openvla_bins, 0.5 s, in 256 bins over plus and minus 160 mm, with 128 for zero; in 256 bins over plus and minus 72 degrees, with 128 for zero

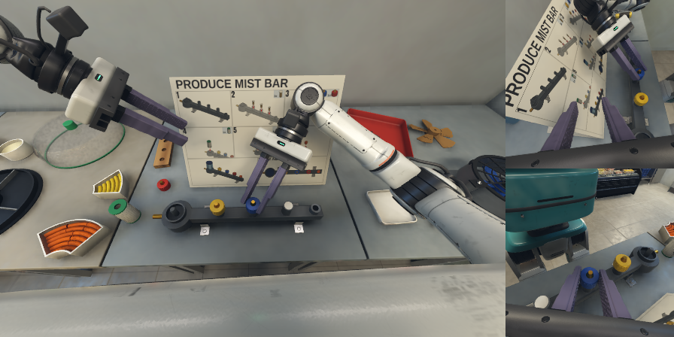R 2 82 400, -44 89 13, -82 -46 34, 33. L -166 -85 386, 64 31 70, 24 79 -57, 46. Base. Head -3 54. Camera 475, 0 -59 -81

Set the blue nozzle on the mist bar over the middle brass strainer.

128 128 128 128 128 128 102 128 128 128 128 128 128 91 128 128 128 128 128
